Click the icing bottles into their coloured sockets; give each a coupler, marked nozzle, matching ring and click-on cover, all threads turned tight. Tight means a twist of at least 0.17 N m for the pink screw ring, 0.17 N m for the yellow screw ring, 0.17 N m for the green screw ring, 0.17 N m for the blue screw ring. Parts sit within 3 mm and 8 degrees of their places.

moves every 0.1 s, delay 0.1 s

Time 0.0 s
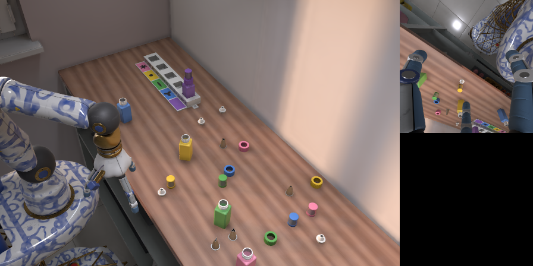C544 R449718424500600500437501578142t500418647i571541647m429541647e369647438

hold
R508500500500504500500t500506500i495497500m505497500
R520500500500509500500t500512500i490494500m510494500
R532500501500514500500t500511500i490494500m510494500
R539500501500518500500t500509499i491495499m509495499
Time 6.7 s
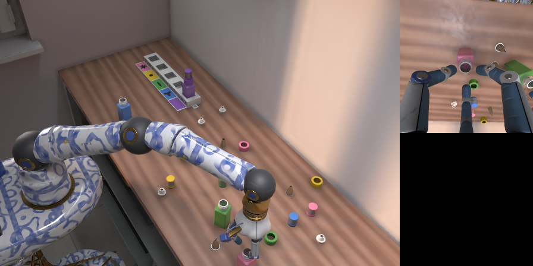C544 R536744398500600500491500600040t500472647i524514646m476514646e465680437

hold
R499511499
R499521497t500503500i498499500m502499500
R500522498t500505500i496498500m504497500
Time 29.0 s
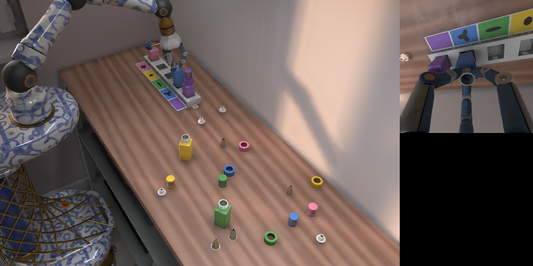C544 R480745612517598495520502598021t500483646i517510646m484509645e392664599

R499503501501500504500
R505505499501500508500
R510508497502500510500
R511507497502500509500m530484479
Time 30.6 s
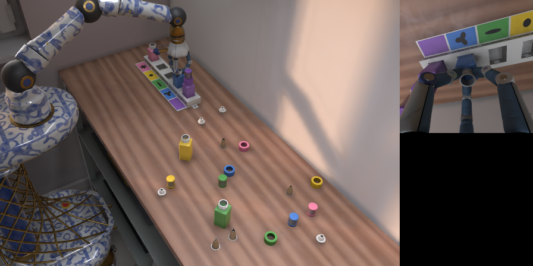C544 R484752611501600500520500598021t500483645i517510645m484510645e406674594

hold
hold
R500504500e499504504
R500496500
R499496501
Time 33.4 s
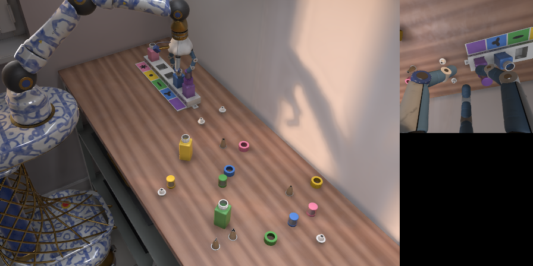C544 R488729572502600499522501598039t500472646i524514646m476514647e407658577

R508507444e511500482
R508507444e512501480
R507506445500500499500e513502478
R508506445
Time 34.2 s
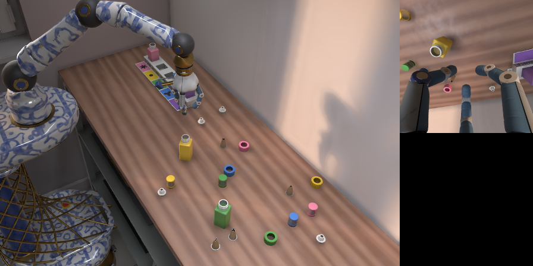C544 R493735528504600498523501597039t500472646i524514646m476514647e417660559

R508507445499501498500e514513470
R508506445e514516468
R508507444e513519463
R507507444500501499500e512521460
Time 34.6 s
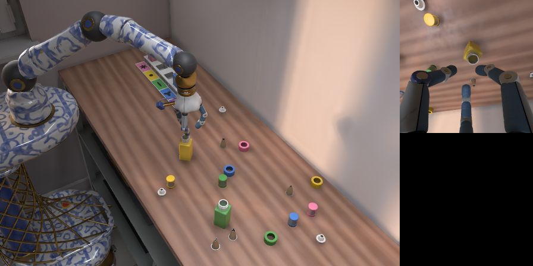C544 R496738505505600497524501597040t500472646i524514646m476514647e422666546

R507507446e510524458
R507506448500500498500e507526456
R506505458
R504504470
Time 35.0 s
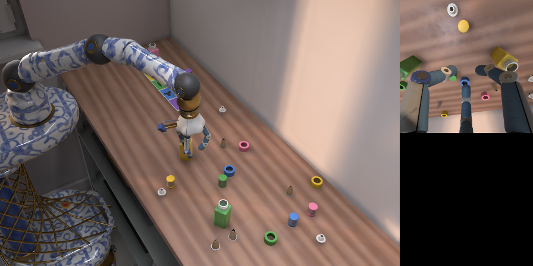C544 R498741480506600497524501597040t500472646i524514646m476514647e427679523

R503502484
R501500495500501499500
R501499500
hold
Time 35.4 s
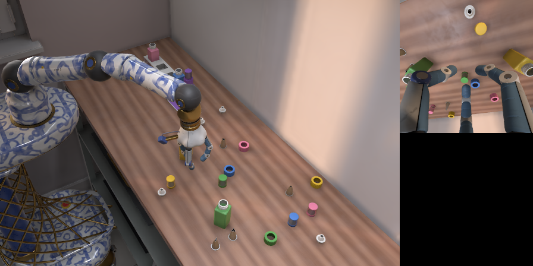C544 R499742474506600497525501597040t500472646i524514646m476514647e426683519

hold
hold
B500495500
B500485500
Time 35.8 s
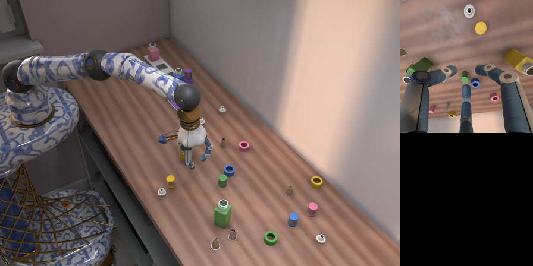C544 R499741474507600497525501597040t500472646i524514646m476514647e426682519

B501474500
B501465500
B501459500
B501454500
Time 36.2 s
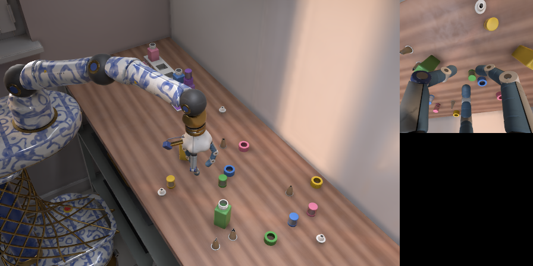C544 R506741464507600497525501597040t500472646i524514646m476514647e434682507

B501452500
B501454501
B501457501
B501463500
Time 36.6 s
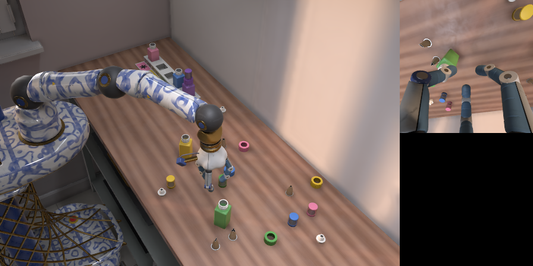C544 R515741449507600497525501597040t500472646i524514646m476514647e442682494

B501470500
B501481500
B500492500
hold
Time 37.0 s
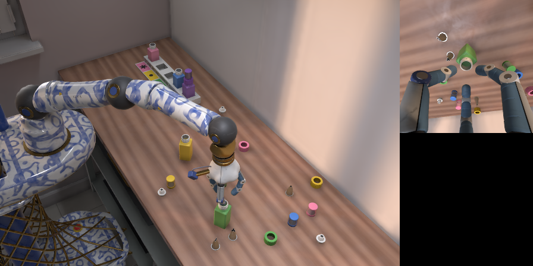C544 R522742439507600497525501597040t500472646i524514646m476514647e449682484

hold
hold
hold
R499509500
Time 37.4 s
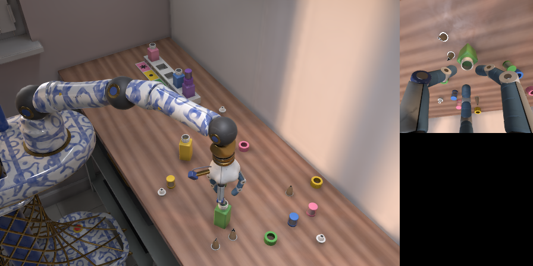C544 R522741439507600497525501597040t500472646i524514646m476514647e449682483

R498519499
R498523499
R499521499t500502500i498499500m503499500
R499516500t500504500i496498500m505498500
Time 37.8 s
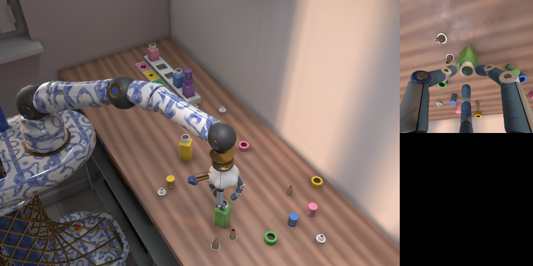C544 R522749438507600497525501597039t500472646i524514646m476514647e450684485

R500511500
R500505500t500504500i496498500m504497500
Rt500504500i496498500m504497500
Rt500504500i496497500m504497500
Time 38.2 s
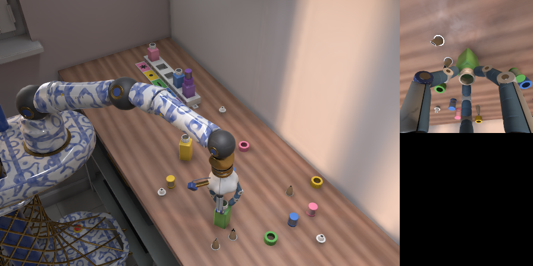C544 R522753438507600497525501597031t500476646i520512647m480512647e450684485

Rt500504500i498499500m505497500
Rt500504501i500500499m501500500
Rt500504498i492496496m508496496
Rt500514493i478488488m520489488
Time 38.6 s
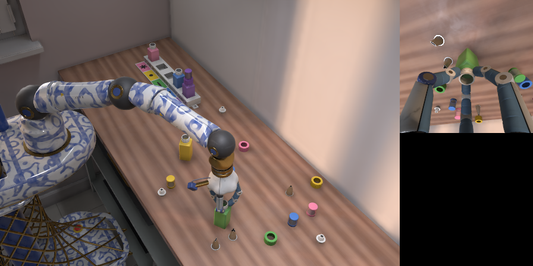C544 R522753438507600497525501597026t500480647i519511647m482510648e450684486

Rt500523486i468482478m531482477
Rt500525485i467481476m533481475
Rm533482475
R500497500
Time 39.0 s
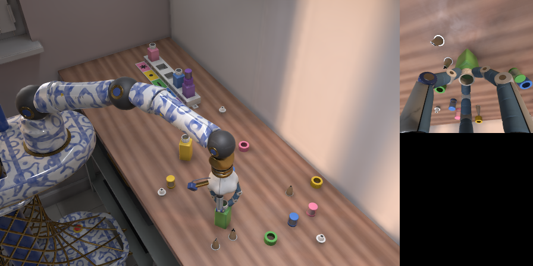C544 R522753438507600497525501597021t500482645i517509646m484509646e450684486

R499488501500501500500t500523486
R498476504m532483476
R496464514500502500500
R493458524500503499500
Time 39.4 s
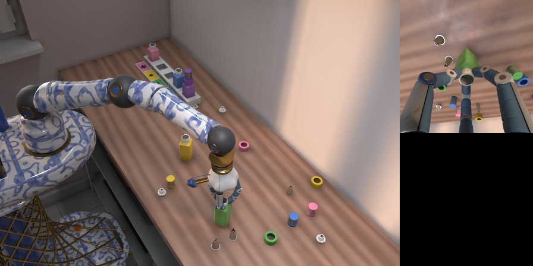C544 R521748439507600497526501597021t500482645i517509646m484509646e450682486

R489461536499503499500
R487468543499503499500e486464544
R486475549500503500500
R485481552500504500500
